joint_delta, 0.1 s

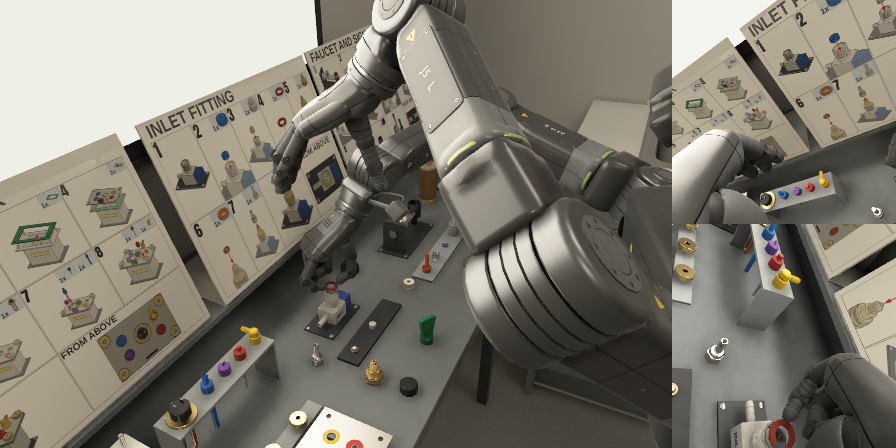R joints 115 35 -102 95 -89 53 -156, 558 -72 70, 0 0 -100, 77 63 0, 10, tips 17 29 107, 18 63 108, 7 44 67, -9 41 59, -21 41 54. L joints 138 21 -85 76 93 -98 56, 500 66 350, 0 0 -100, -100 0 0, 96, tips 15 12 123, 21 -106 124, 4 -106 125, -13 -107 122, -28 -104 102. Torso joints 225. Base. Camera 340 647 638, 23 -83 -51, -97 -23 -6

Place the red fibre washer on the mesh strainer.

R497498499499496497502490t500502499i501495498m500500500r500500500l500500500 B500500500
